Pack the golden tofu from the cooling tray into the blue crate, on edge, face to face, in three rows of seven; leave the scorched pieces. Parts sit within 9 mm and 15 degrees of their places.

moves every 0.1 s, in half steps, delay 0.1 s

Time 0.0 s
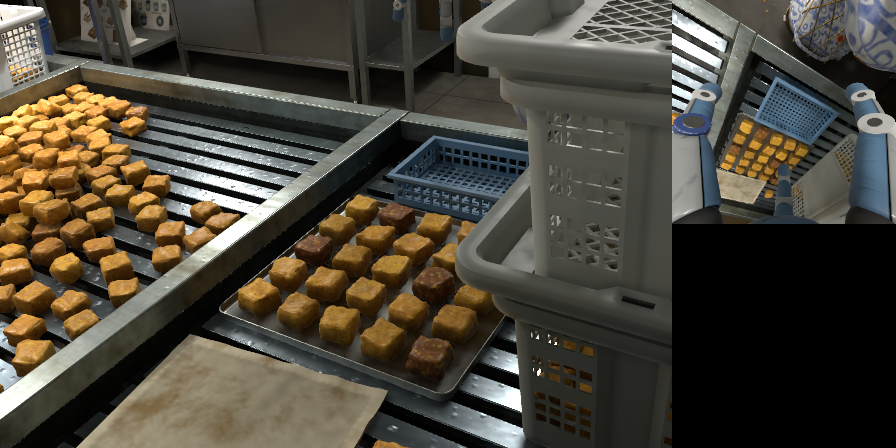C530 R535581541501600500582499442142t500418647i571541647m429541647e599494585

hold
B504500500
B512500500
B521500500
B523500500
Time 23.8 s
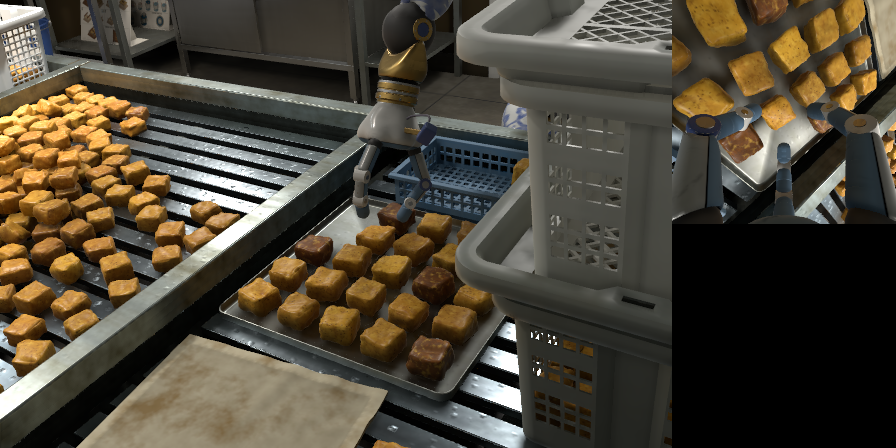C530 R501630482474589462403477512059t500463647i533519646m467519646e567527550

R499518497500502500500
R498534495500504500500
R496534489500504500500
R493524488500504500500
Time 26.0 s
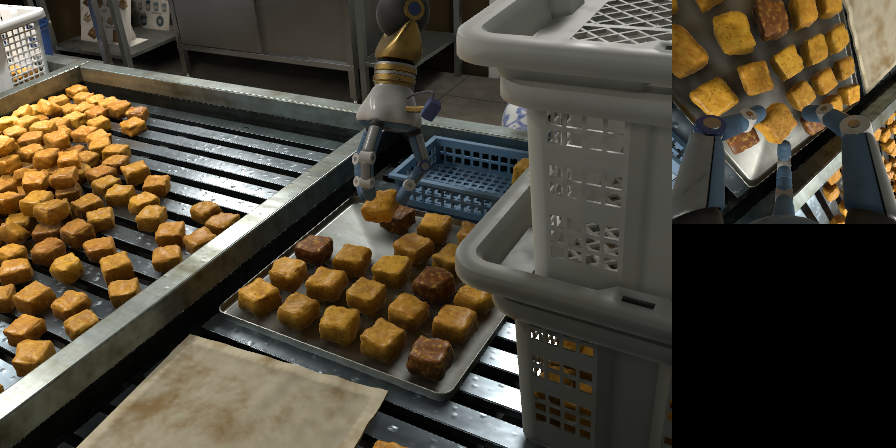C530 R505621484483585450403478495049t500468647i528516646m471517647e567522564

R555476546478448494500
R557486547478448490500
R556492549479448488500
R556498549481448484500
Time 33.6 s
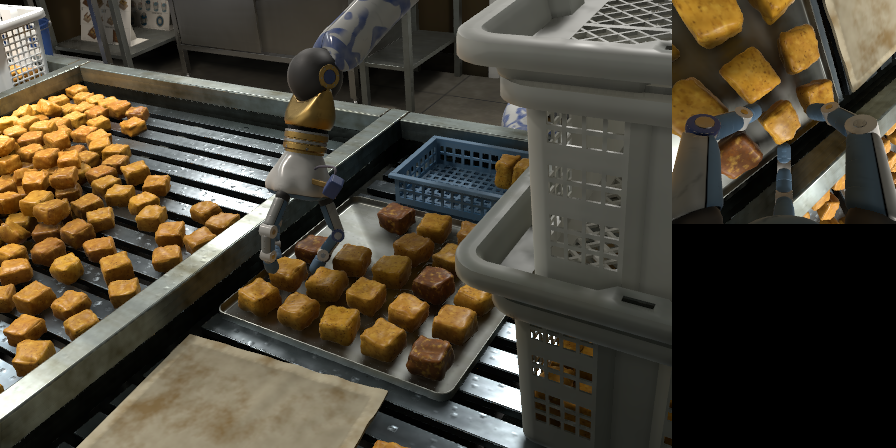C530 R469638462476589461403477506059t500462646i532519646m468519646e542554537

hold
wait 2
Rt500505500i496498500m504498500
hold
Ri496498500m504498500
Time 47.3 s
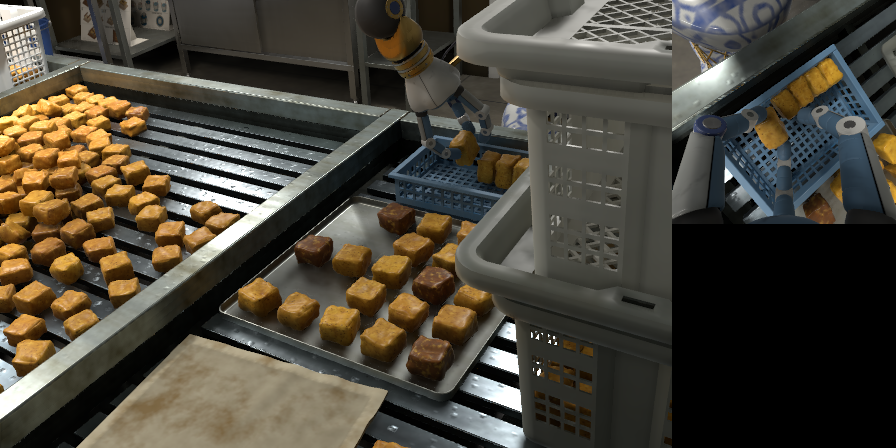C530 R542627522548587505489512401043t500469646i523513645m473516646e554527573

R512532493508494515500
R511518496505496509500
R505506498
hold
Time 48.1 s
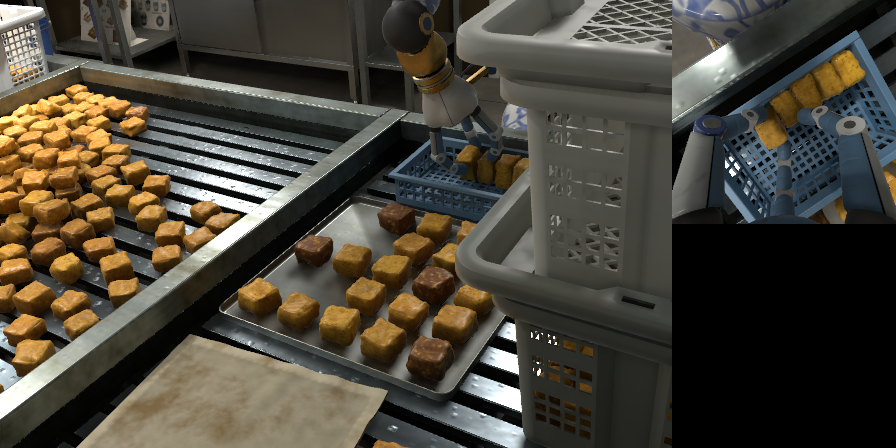C530 R544631522543589513491518402043t500469647i523513645m473516647e554528569

R509494509506502496500t500498500i502501500m499501500
R511496510504500497500t500498500i503502500m498501499
R508498506t500496500i503502500m497501499
Rt500495500i507504501m496502500
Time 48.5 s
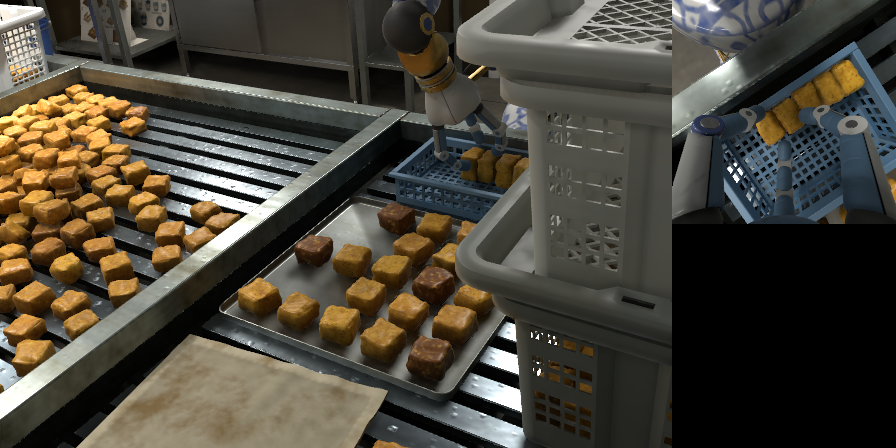C530 R546631524545588515491521403048t500466646i525515645m471518646e555527569

R499494497
R494474495497508496500i506503501m498501501
R489456490492518494500e508492524
R476460475485530490500
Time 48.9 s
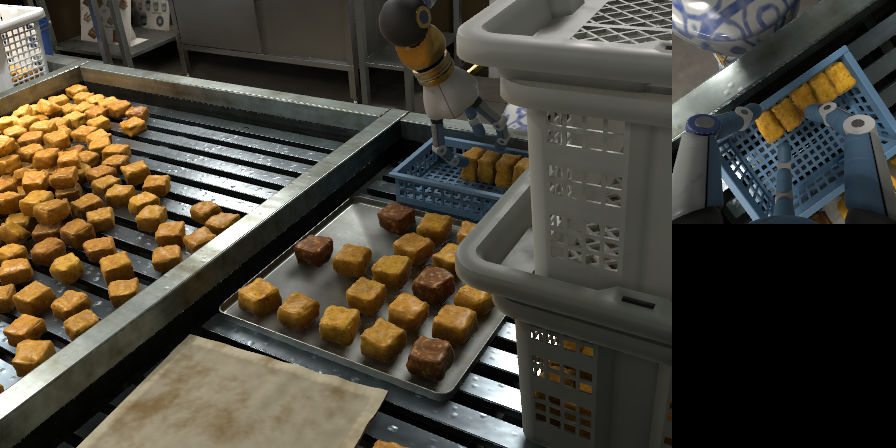C530 R545624521549587506482517403058t500463646i532518646m468519647e556526572

R464472459479540488500
R457486446475544488500
R455496441472546489500
R451500435471548491500
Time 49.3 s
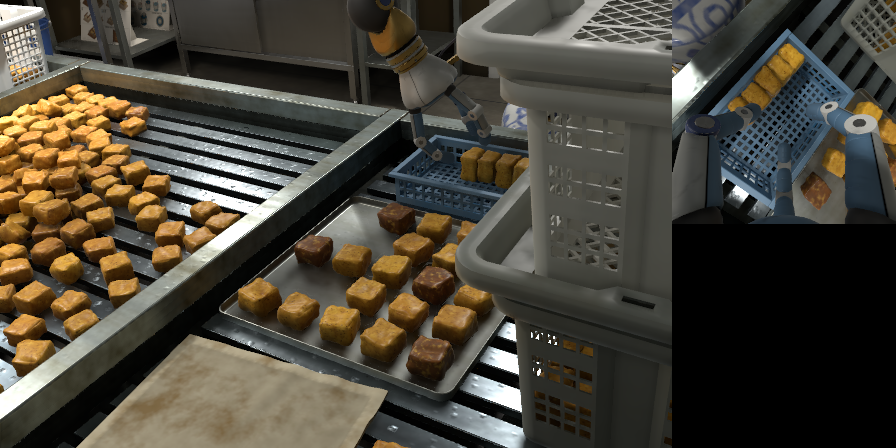C530 R537621510553582478455505411059t500463646i532518646m468519647e551529576

R451502435469550494500
R451502432473550500500
R450502428479550503500
R450502423485550508500
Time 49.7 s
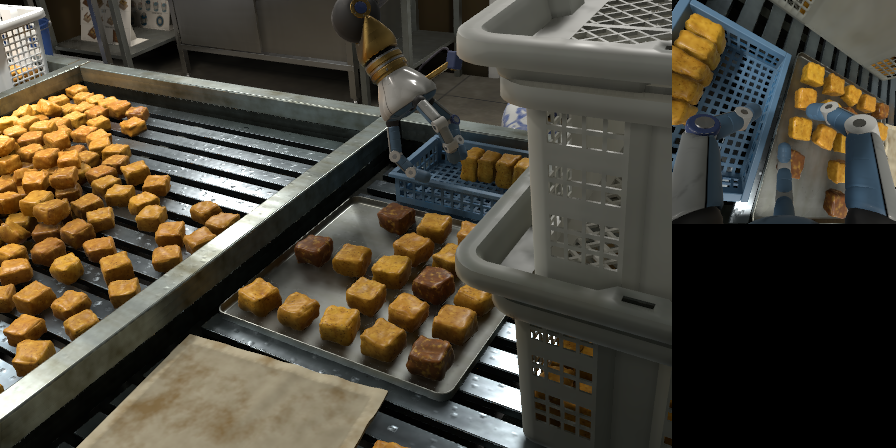C530 R525621494540574445426491434059t500463646i532518646m468519647e547532578

R451502421494550513500
R453502418502550514500
R454502416510550516500
R454502416515550514500
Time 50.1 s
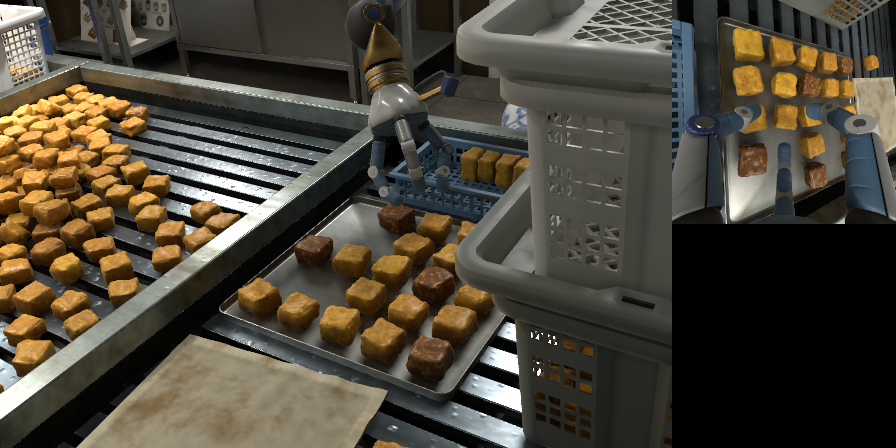C530 R513622476511577438408484465059t500463646i532518646m468519647e550530569

R454504416519550511500
R454510416522548510500
R454516416523546507500
R457522422525544503500
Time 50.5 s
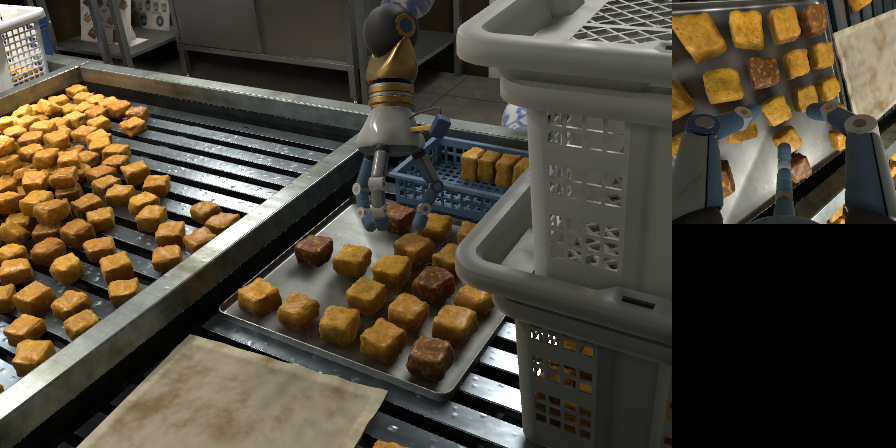C530 R502626458487587452402483496059t500463646i532518646m468519647e557535544

R461526433523540502500
R470522446519530502500
R481516462513520500500
R489508481506512501500
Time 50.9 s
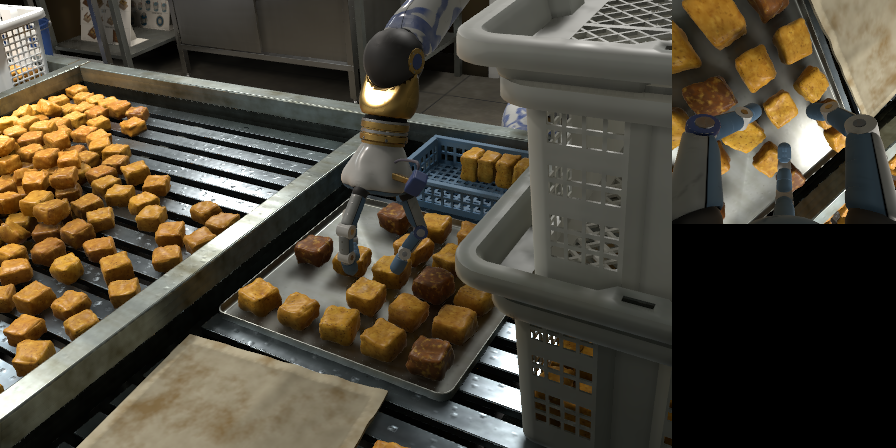C530 R495630447479593470403483516059t500463646i532518646m468519647e559549525

hold
hold
R503518499502498501500
R501534498502496501500
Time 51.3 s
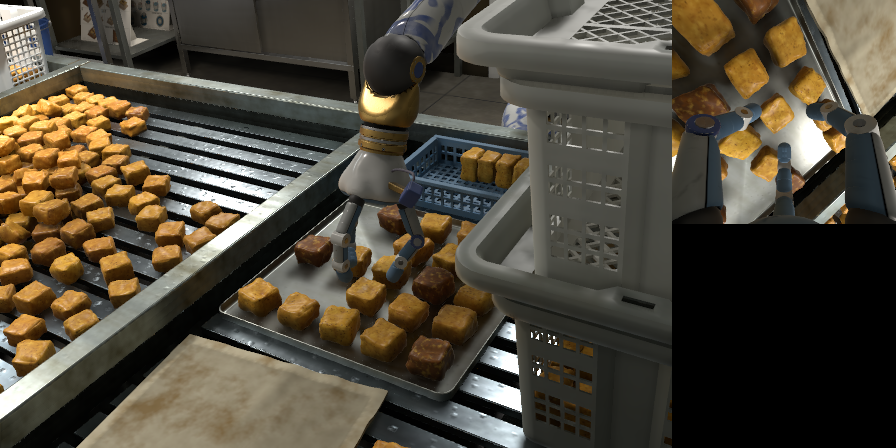C530 R495632446477593472403482517059t500463646i532518646m468519647e559551524

R496534494499496502500
R495524493497496501500
R496512494
hold
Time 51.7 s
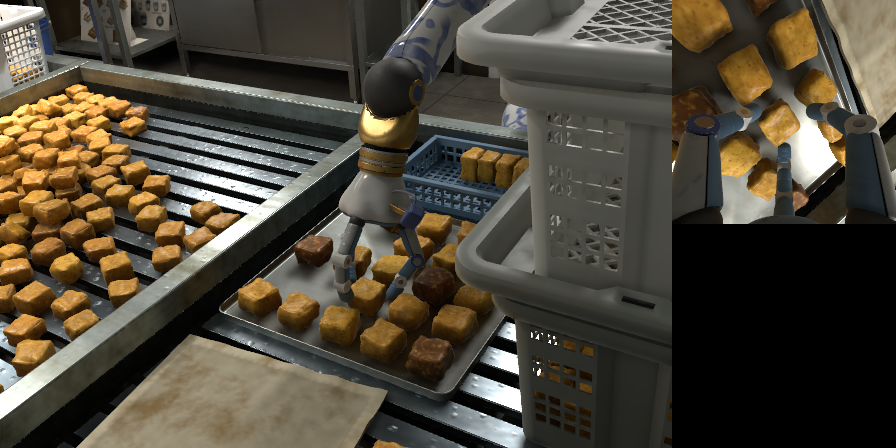C530 R494638445478593470403481514059t500463646i532518646m468519647e558553523

R500500500
hold
Rt500502500i498499500m503498500
Rt500505500i496498500m504497500
Rm504497500
Rt500505500i496498500m503498500
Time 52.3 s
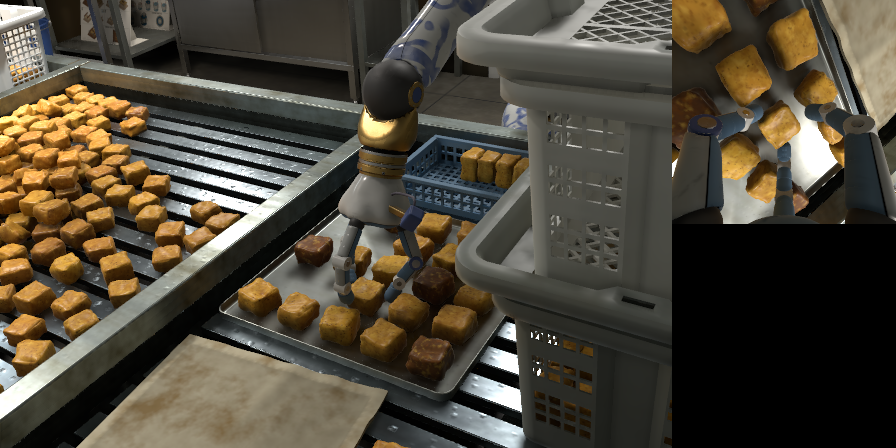C530 R494638445478593470403481514051t500466646i529517646m471517647e558553523

Rt500501500i499500500m502499499
hold
R500496500t500499500
R501480503498496499500
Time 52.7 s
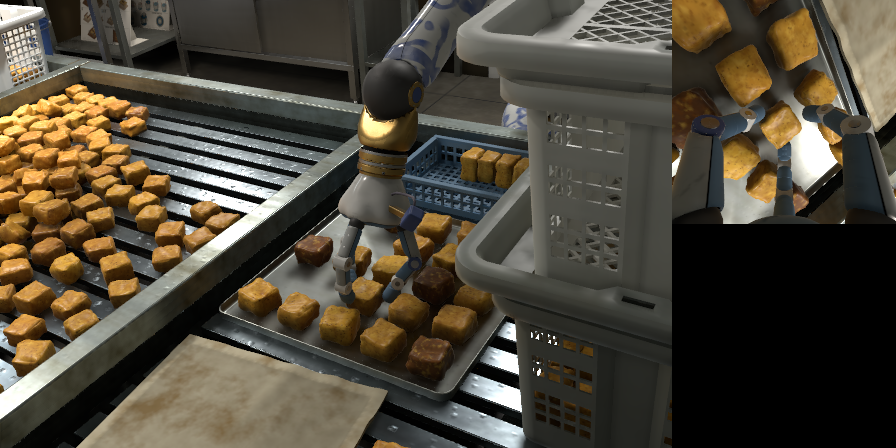C530 R494638445478593470403481514050t500466647i528516646m472517646e558553523

R504460506496490500500t500502499m501498500
R506440512493486501500
R511426519491480500500
R520436545487470500500t500501500
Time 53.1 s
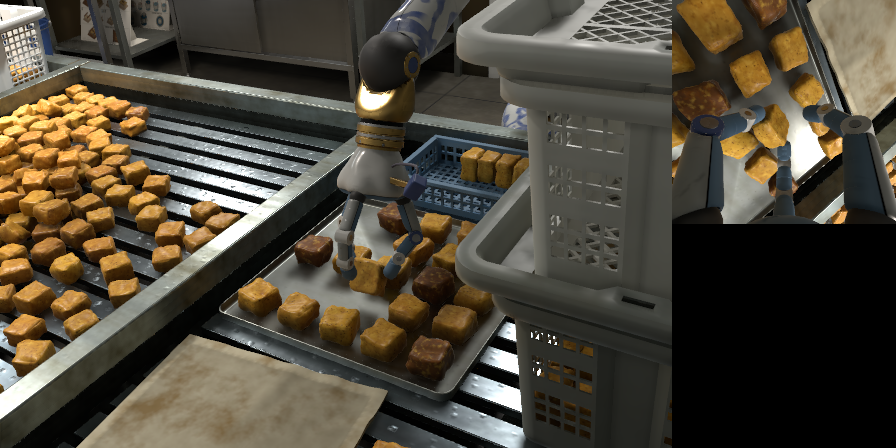C530 R495626447481591463402481505049t500467646i528517646m472517647e558545530

R530454572480460499500
R535466590479456497500
R538474596480454495500
R538484596479454492500
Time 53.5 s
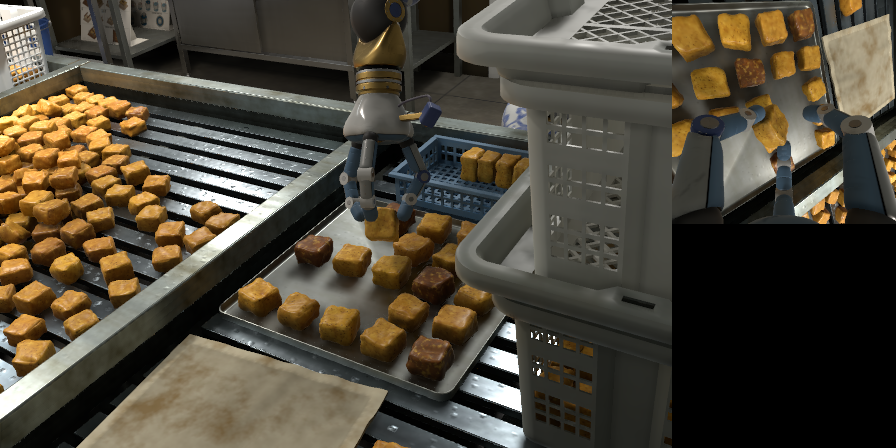C530 R503617465496584446405481477049t500467646i528517646m472516647e556531554

R537490595480454491500
R536496597481454489500
R536500597480454486500
R536502597482454482500e465516568
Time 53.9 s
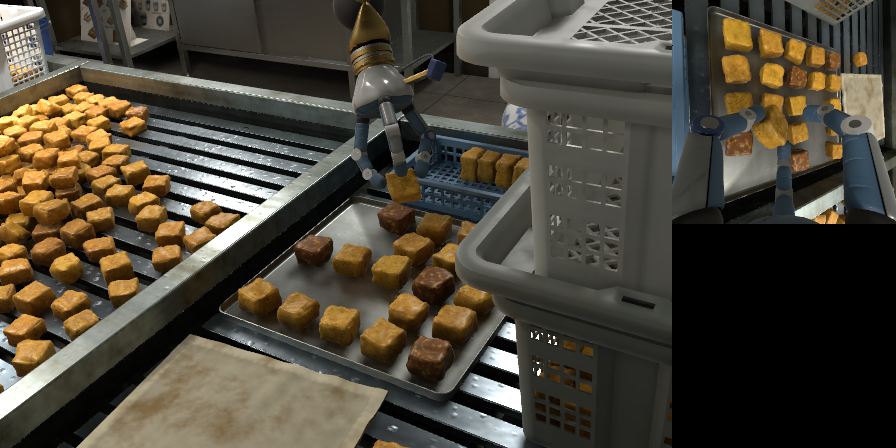C530 R512615485522574436416481449049t500467646i528517646m472516647e552529573

R536504597484454481500
R534504596485454480500i500499500
R534504596486454478500
R534506596488454479500
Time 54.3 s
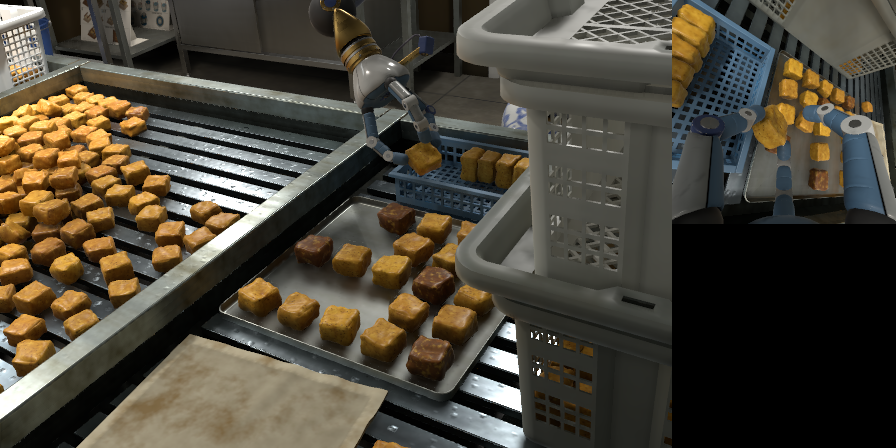C530 R521615507552561440435483426049t500467646i528516646m472516647e545533584

R535506594491456478500
R530506585495460478500
R525506574496466480500
R522504557498472486500
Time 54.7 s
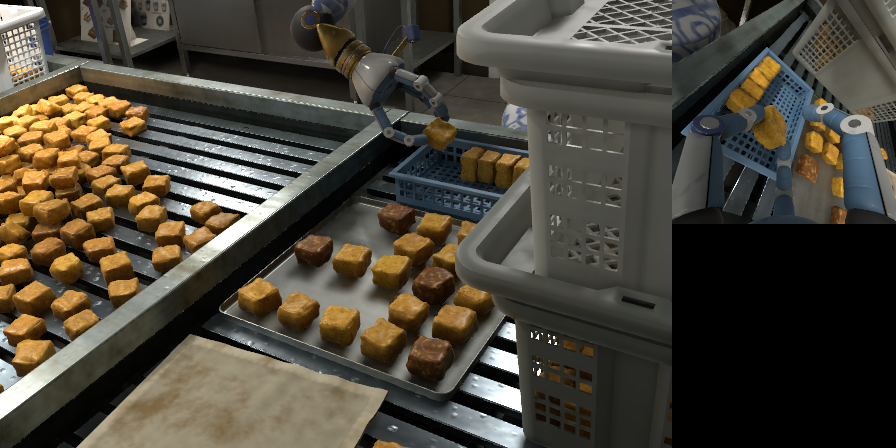C530 R529616525575549455456486411049t500467646i528516646m472516647e539539589

R516502541499480488500
R508502521
R501502507501496498500
hold
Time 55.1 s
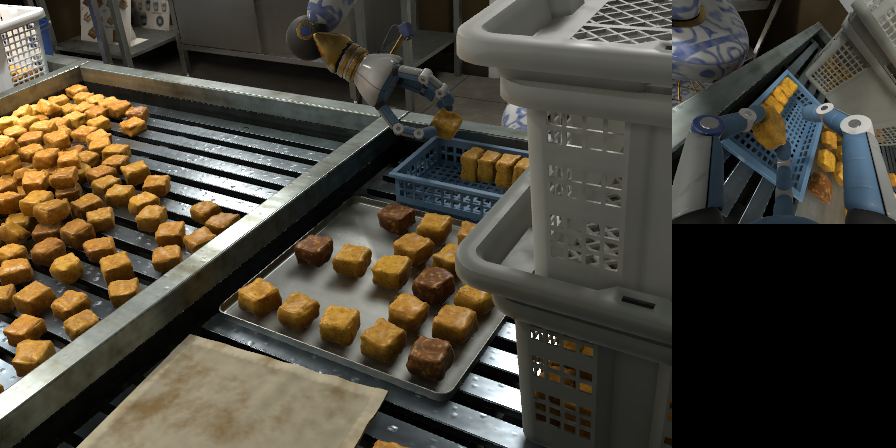C530 R531616531581545462464487408049t500467646i528516646m472516647e537541590

R500500500501498498500
hold
hold
R504500497507496512500t500502500i498500500m502498500
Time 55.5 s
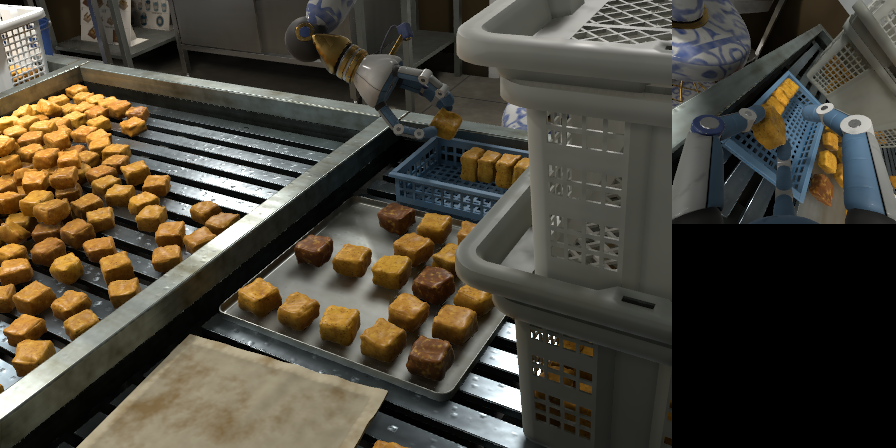C530 R531616531582544463465488407049t500467646i528516646m472516647e537542590

R507504495516492523500t500503499i498499499m503498499
R509506491520488527500i497499499
R507506490521486530500t500503499m504497499
R510506489520486532500
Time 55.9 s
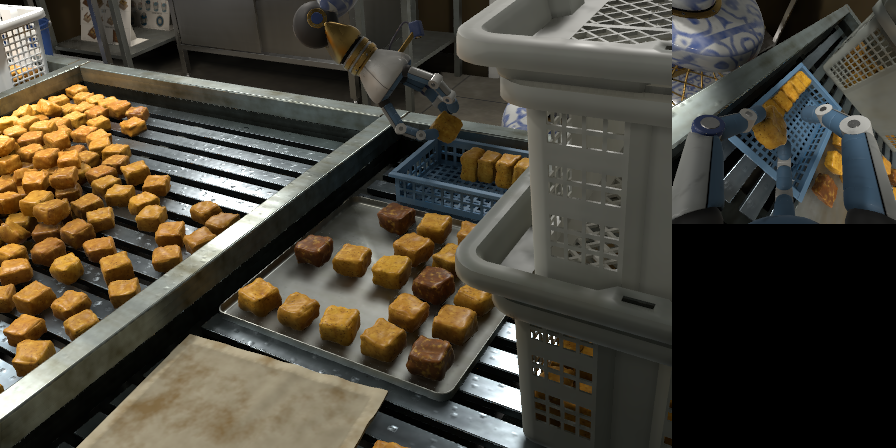C530 R532618530573564477474495403046t500468646i526515645m473516646e543535584

R511508490520488532500
R511512490522488533500m502497499
R511516490522488533500
R511522490521488530500
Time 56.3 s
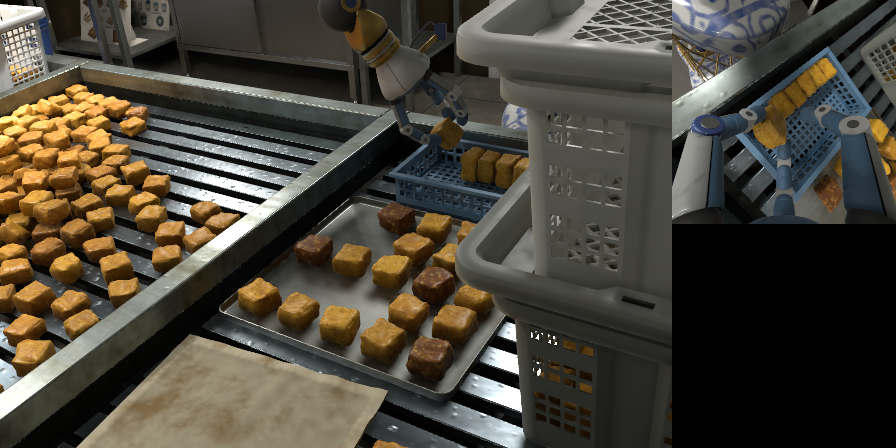C530 R534621528557582495484505401045t500468646i525515645m474516646e552528577

R511528490519488529500
R513534491518488527500
R512536493516490523500
R512530493512494517500
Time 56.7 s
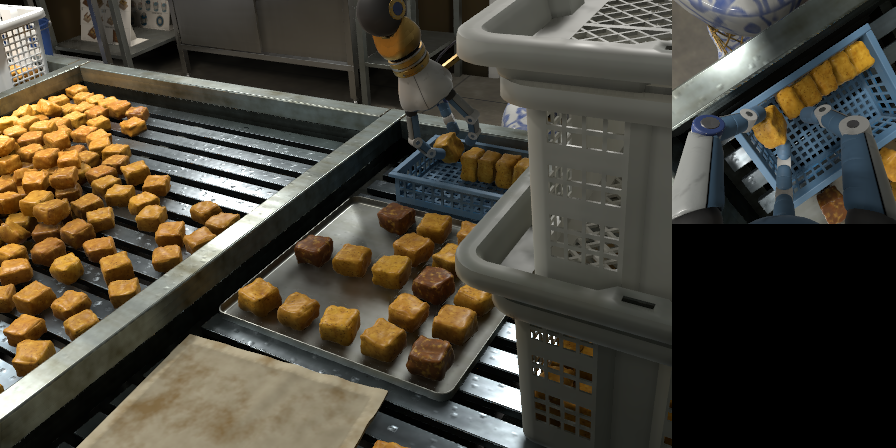C530 R537629527539591512490517402045t500468646i525515645m474515646e557526570

R514522493507496512500
hold
R503502499
hold
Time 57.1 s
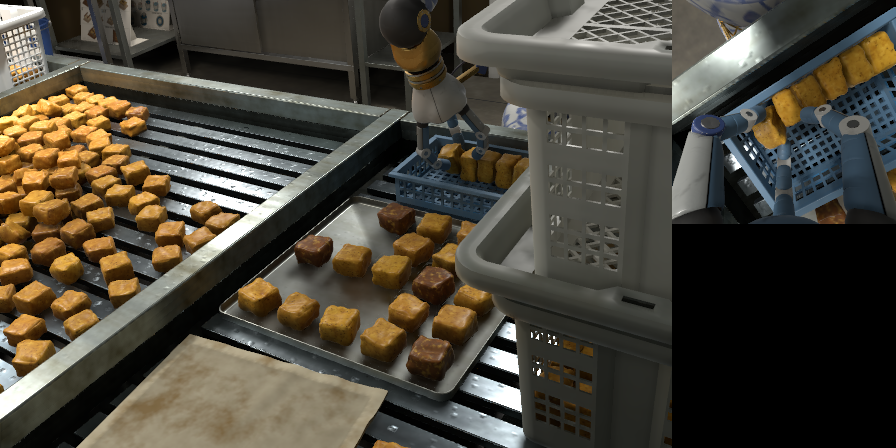C530 R538632526534593516491520402045t500468646i526515645m474515646e558526568

hold
R500498500504500497500m501498500
R502496501506500496500t500501500m500499500
R507494503507500495500t500499500i501500500m499500500
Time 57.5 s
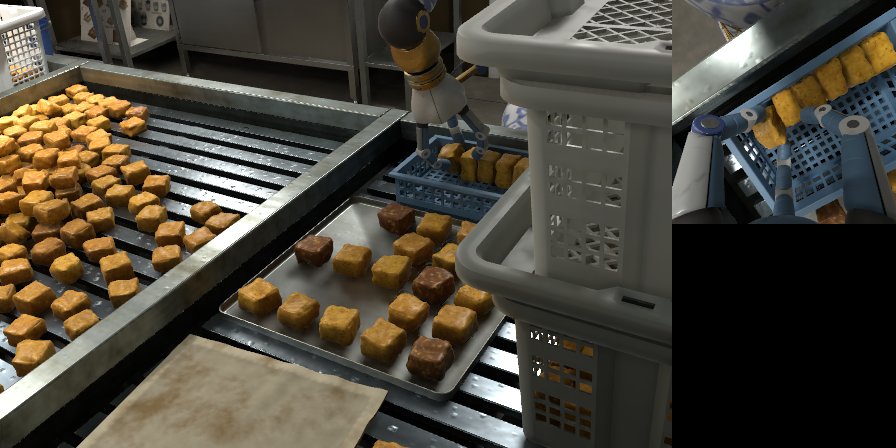C530 R538632526535592518492522403045t500468646i525515645m473516647e557526567

R512492508507500495500t500498500i502501500m499501500
R511496510506500496500t500497500m498501500
R510500507t500497500i503502500m498501500
R504498502t500497500i504502501m496502500
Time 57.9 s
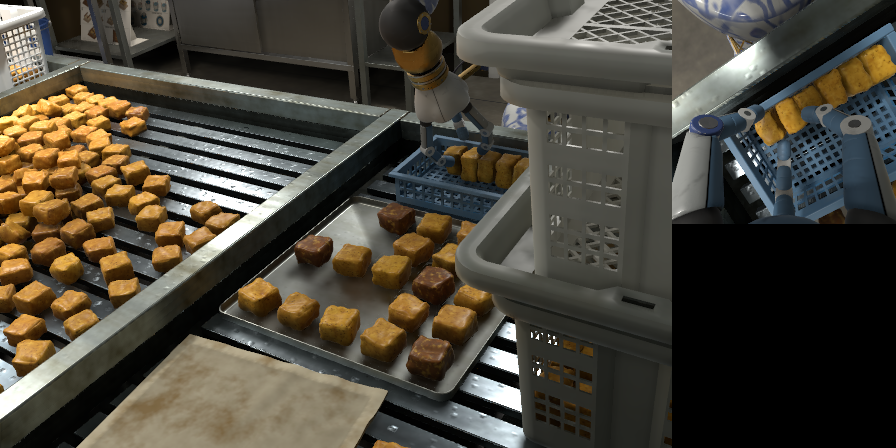C530 R541631528538590521492526404050t500465646i527516645m471517647e557526567

R499492497i504502501
R496472494497500501500
R492454485493500501500t500499500i502501500
R476460457488498501500i502501500e492504503
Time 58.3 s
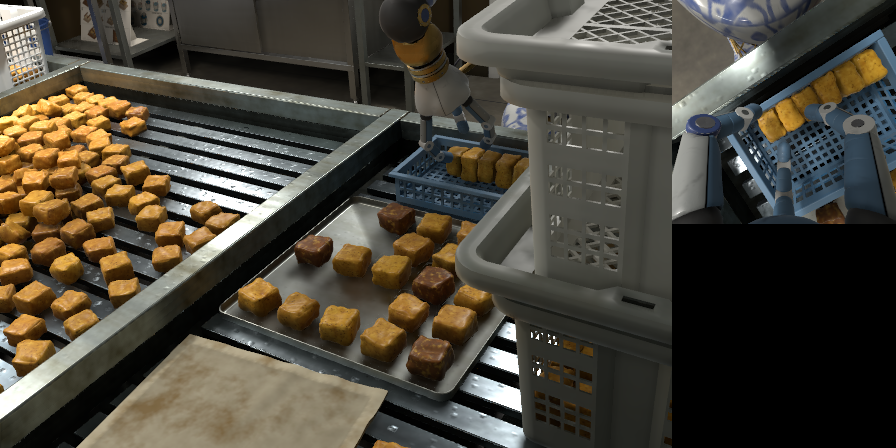C530 R539624525537591518492522403057t500463646i531518646m468518647e560524568

R457478428485498504500m499500500
R447492411482496505500
R447498402480496504500
R444504400479496503500
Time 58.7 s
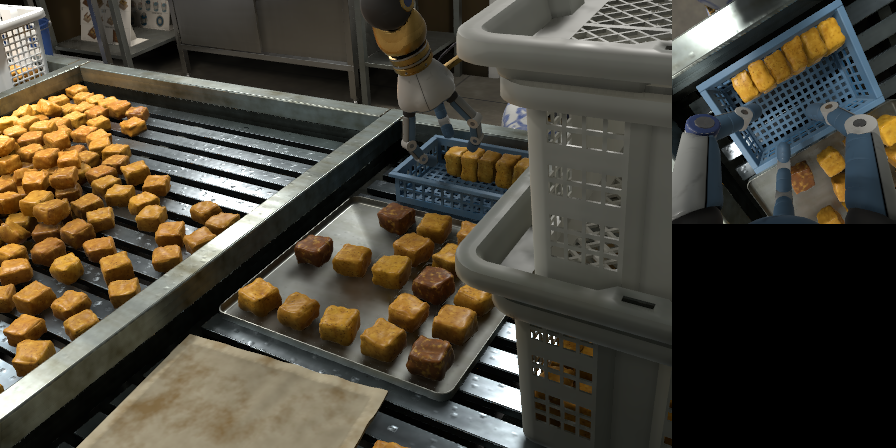C530 R529622507535593509494511401058t500463646i532518646m468518647e551531563

R442504399478496505500
R444502400478496505500
R444504400476496504500
R443508402476494504500
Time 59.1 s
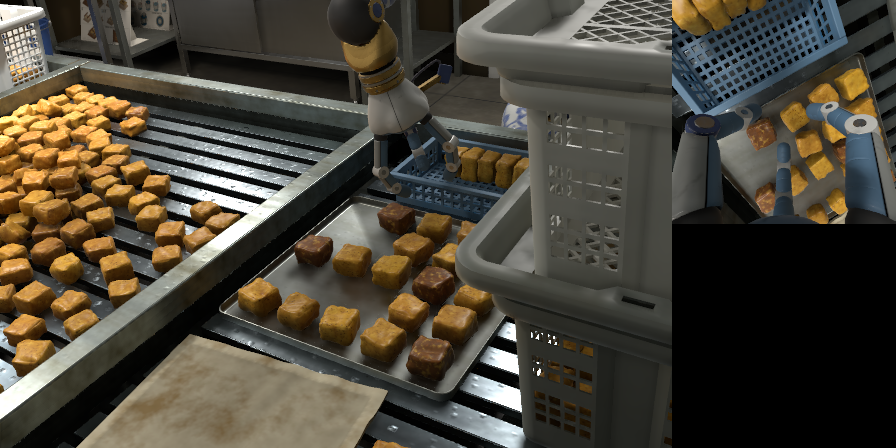C530 R517623485532594495498495400058t500463646i532518646m468518647e542543553

R445512403476494504500
R448522409478496505500
R454528420480496504500
R463528438483496503500
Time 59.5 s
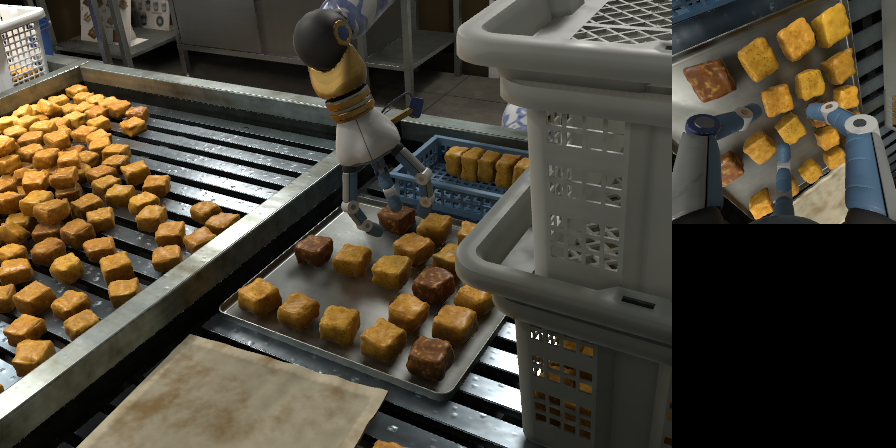C530 R505627465531593481502480402058t500463646i532518646m468518647e535560541

R476522457488498503500
R487512476
hold
hold
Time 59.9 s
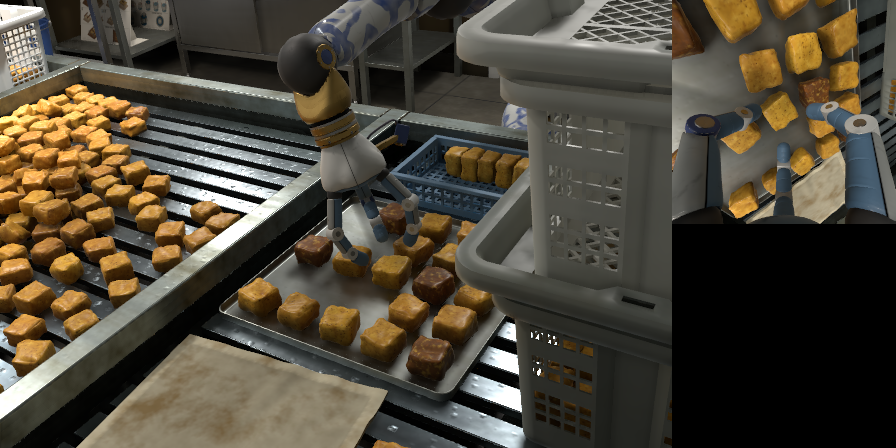C530 R502630459530592477503475403058t500463646i532518646m468518647e535567536

R500498500
R500500500
R501512498
R502524496
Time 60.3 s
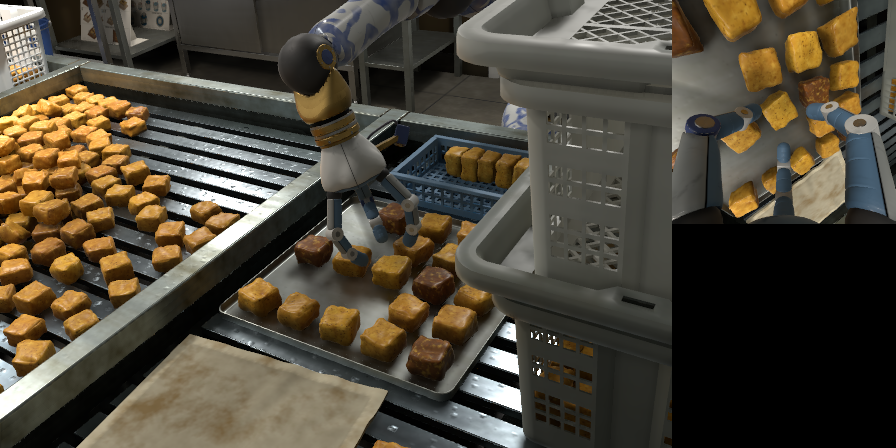C530 R502632459530592477503474403058t500463646i532518646m468518647e534567536

R504528495
R504528495
R507522495499502502500
R510516494
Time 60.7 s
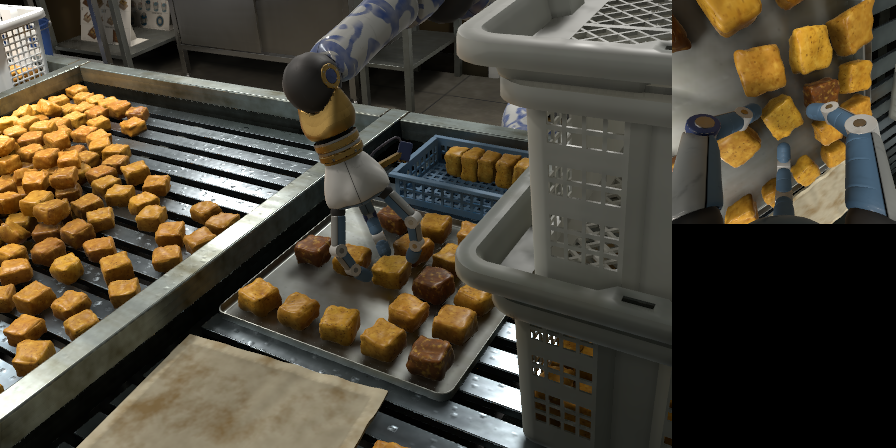C530 R503638457529593476503474403058t500463646i532518646m468518647e534568536

R508506497500500500500
hold
hold
Rt500502500i498499500m503499500
Rt500504500i496498500m505498500
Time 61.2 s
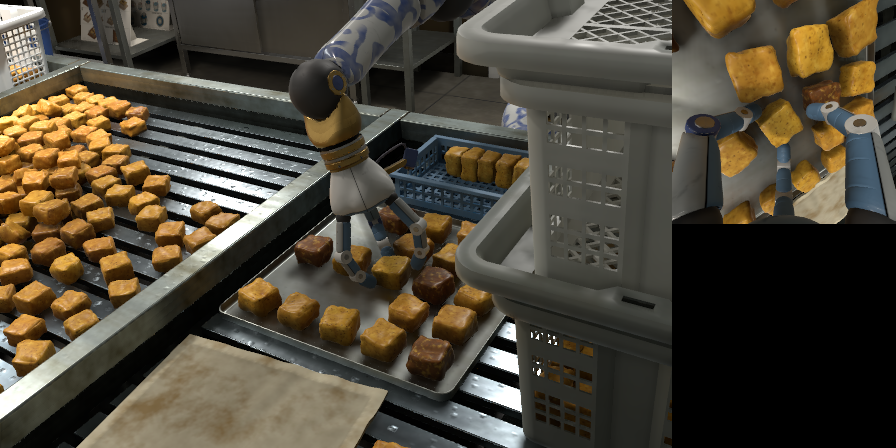C530 R504638457530593476503474403058t500463646i532518646m468518647e534568536

hold
Rt500504500i496498500m503498500
Rt500500501i500500501
Rt500499500i501501500
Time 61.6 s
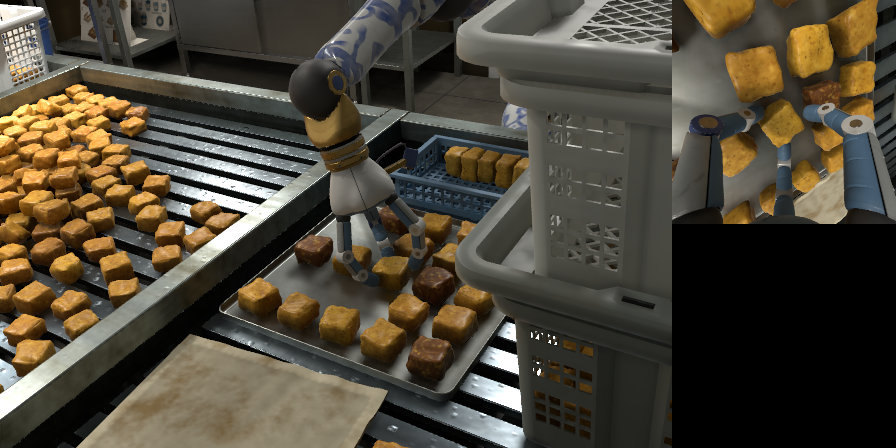C530 R504638457530593476503474403050t500467646i528516646m471517647e534568536

R499496502i501501500m501499499
R497482501501500498500t500502499i499499499m502498499
R495466502500500496500i499499500
R494448504501500494500
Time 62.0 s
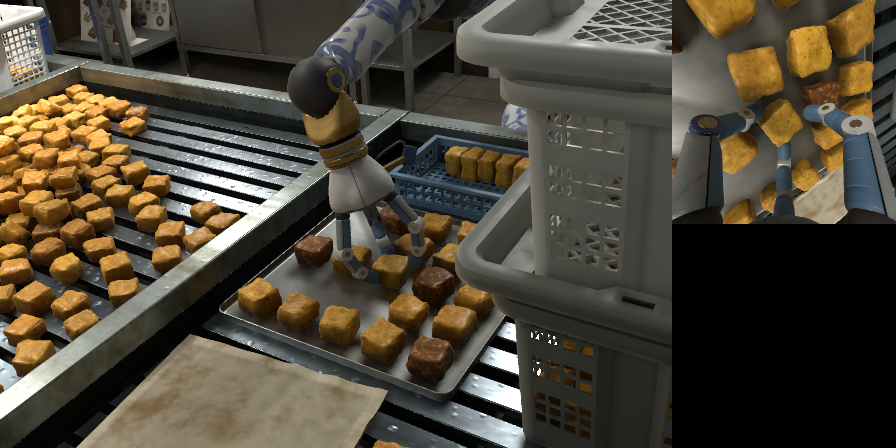C530 R503635457531592477503475403050t500466646i529517646m472516646e534568536

R495432511500502491500
R502434537501502485500t500501500
R512442568500502478500
R520456587500504473500e477446584
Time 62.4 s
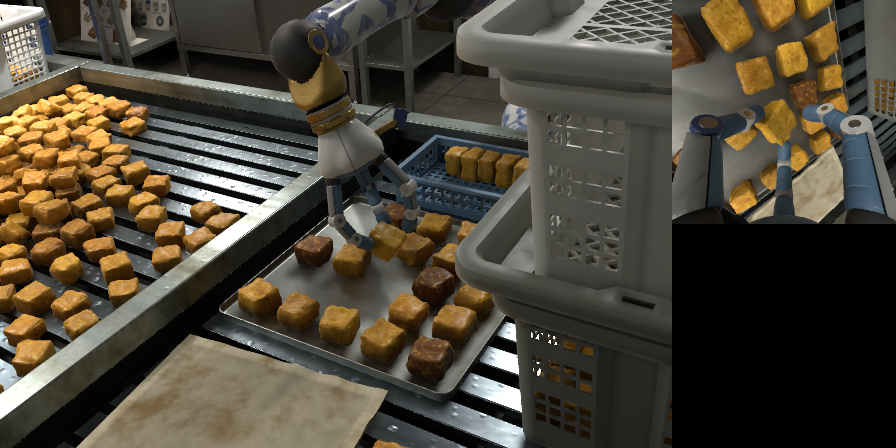C530 R503622463539589476499474403049t500466646i528516646m472516646e533564541

R526470599500504471500e479450594
R529482602501504470500e486458595
R530490605501504470500
R529496607501504470500
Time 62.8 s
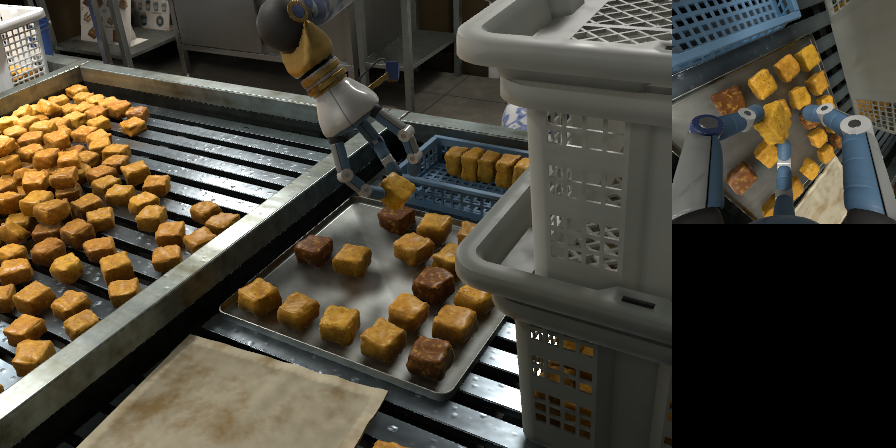C530 R510615484555579474490475404049t500466646i528516646m473516646e530553562

R531502606501506470500
R531504606499506469500
R529506607499506469500
R527506606500508471500
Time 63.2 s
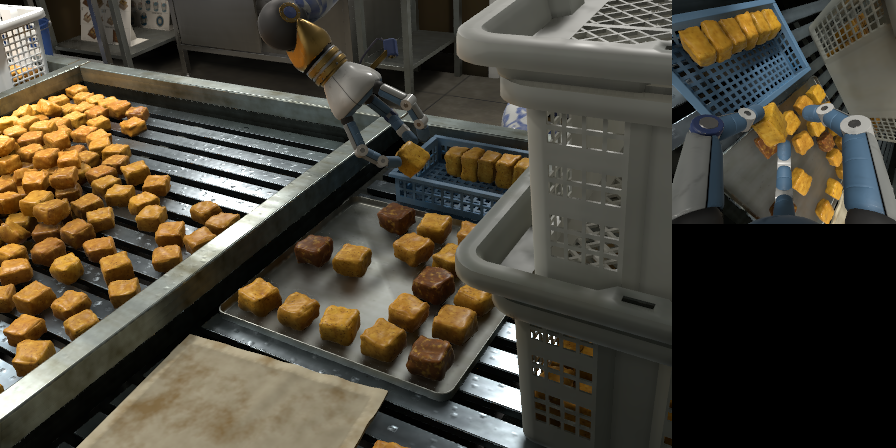C530 R517615507570565470480478405049t500466646i528516646m473516646e530549580

R529506602500508471500m502499500
R528506591500508473500
R521506577500506478500
R516504559501504485500m501499500
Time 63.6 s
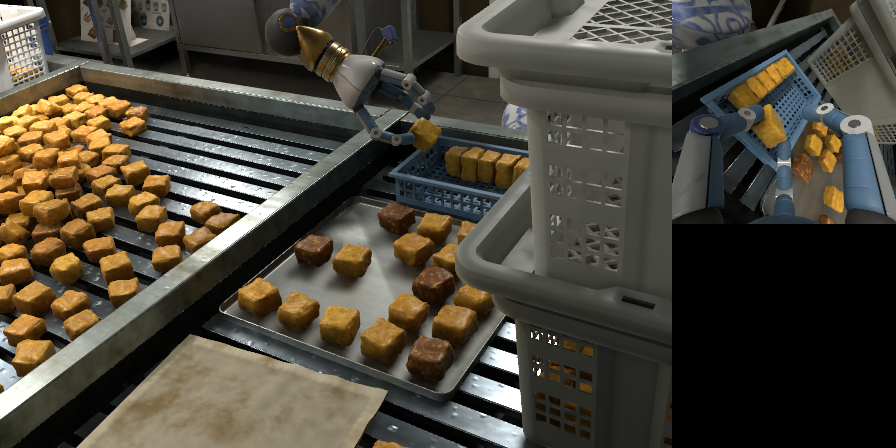C530 R523615528579550464469482407049t500466646i528516646m473516646e533547593

R512502544501502489500
R507502523501502494500
hold
hold
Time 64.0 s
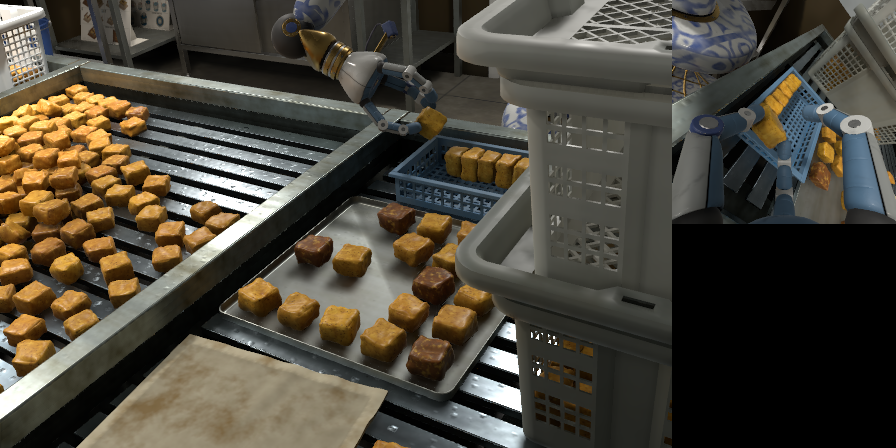C530 R525616535581544462466484407049t500466646i528516646m473516647e533547597

hold
R504500495508494511500t500503500i498499500m503498499e510488494
R511500492516490523500
R515500487519488529500i497499499
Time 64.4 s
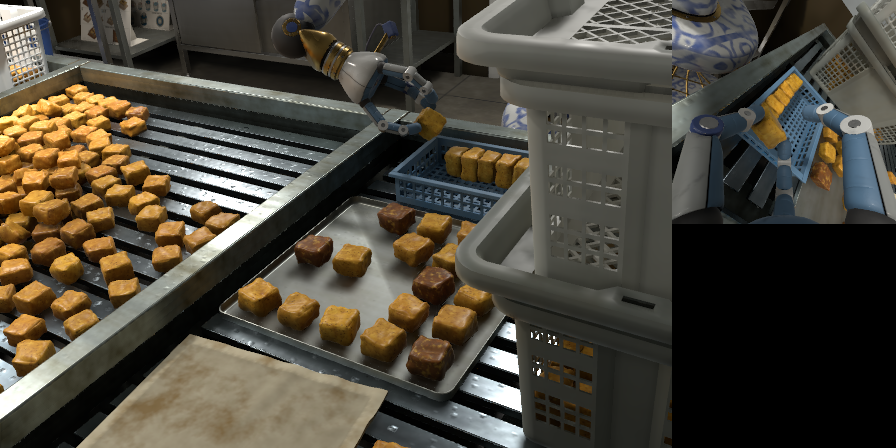C530 R525616535580550467469486406048t500467647i527516646m474516646e536544595

R513500486523488531500t500503499i497499499m503497499
R513500486523486531500t500503499
R515502487522486533500i499499500
R514504489522486533500m503496499
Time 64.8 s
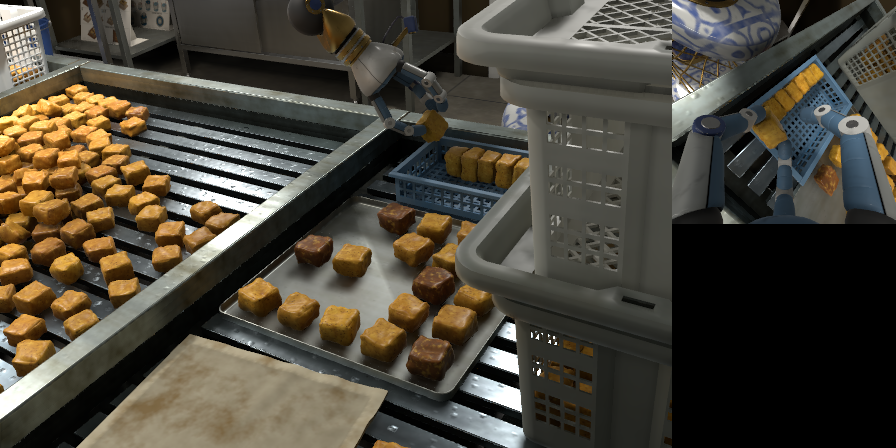C530 R528617532566574487483498402044t500468646i524515645m474516646e544534586

R514504489522486533500
R513506486522488533500
R514510489522488533500
R513520491519488529500
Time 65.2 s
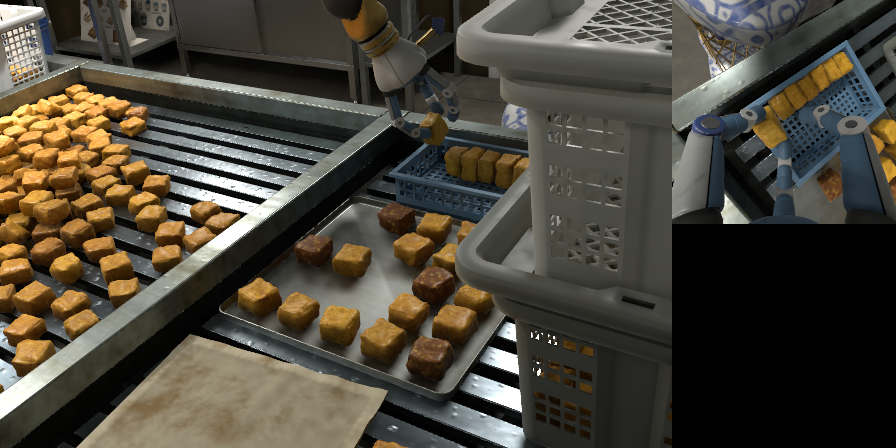C530 R531619531548588504491510401044t500468646i524514646m475516646e554527578

R511530492516490523500
R507540495510494516500
R505544498
R504540502502498501500
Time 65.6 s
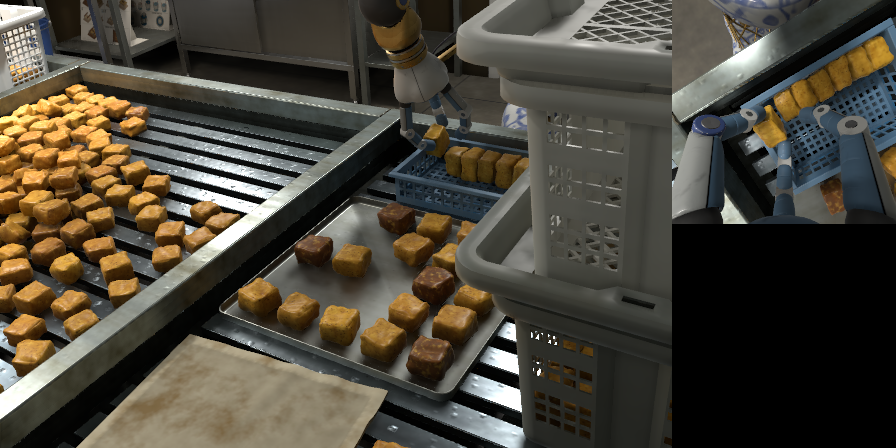C530 R533627530534593516495519402044t500468646i524514646m475515646e554527574

R502530501
R501516498
R500504500499500502500
hold
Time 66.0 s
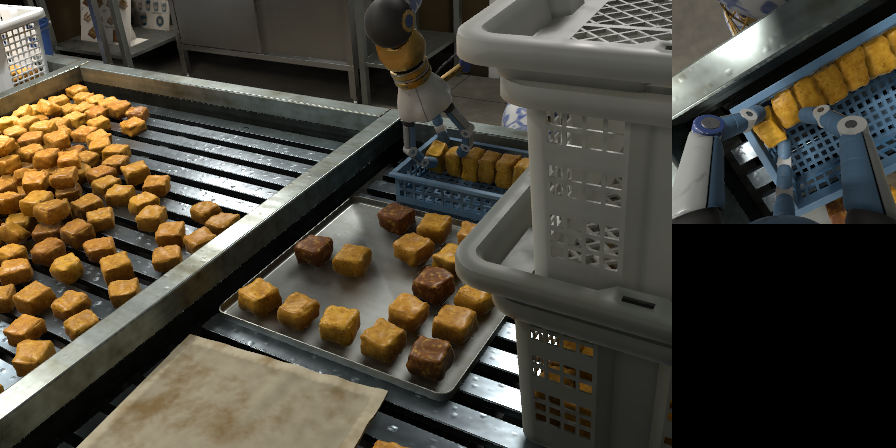C530 R533633530534593517495520402043t500468646i524513645m475515646e552528573

hold
R500498500504502497500t500501500m501499500
R502494501506504496500t500499500m500500501
R507492503507506495500i501500500m499500500
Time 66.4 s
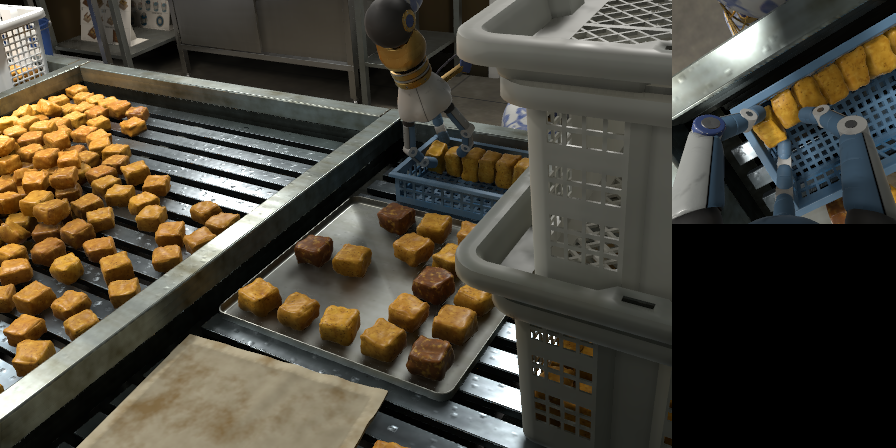C530 R533632530535592518494521402044t500468647i524514646m475516646e552529573

R512492508507506495500t500498500i502501500m499501500
R511496510505504498500t500498500i503501500m498501499
R511500510t500497500i503502500m497501500
R505498503t500497500i506503501m495502500
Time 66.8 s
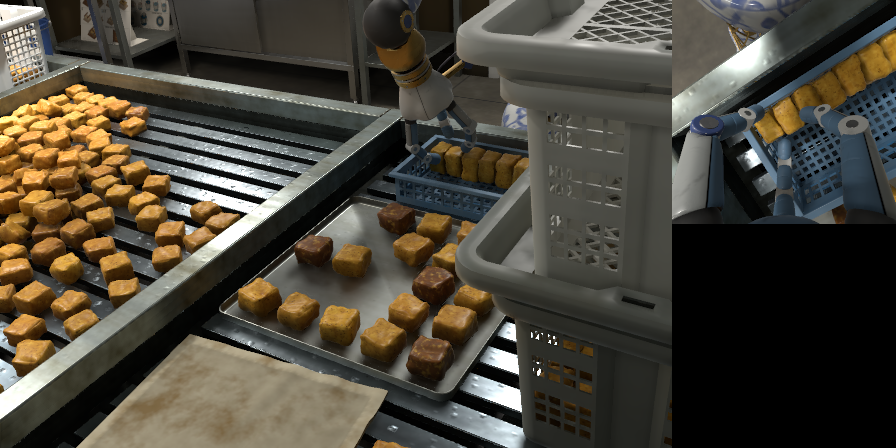C530 R535631532537590521492526404048t500466647i526515646m473517646e553528573

R499492497i505503501m495502500
R495472493498500499500i504503501m496502500
R489454486493498501500t500499500m498501500
R471460459488498503500e494502504
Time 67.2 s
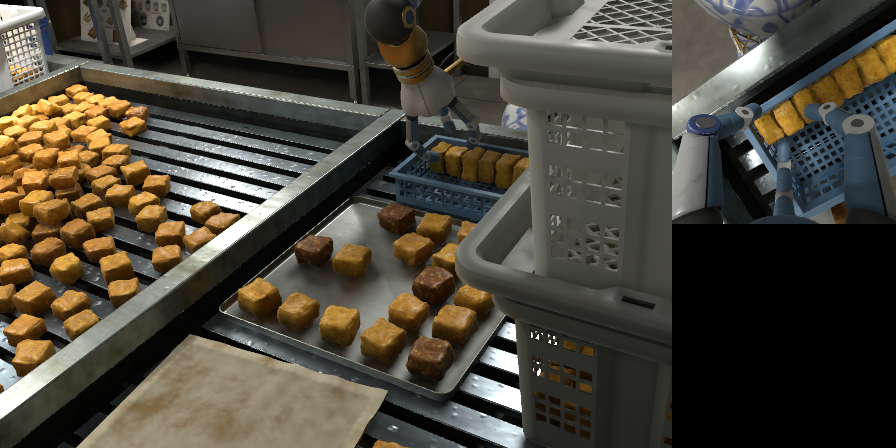C530 R535627531537591520492524403057t500463647i531518647m468519646e555527573

R452478433485498504500
R438492417480496506500
R436498412477494507500
R433502408477494507500
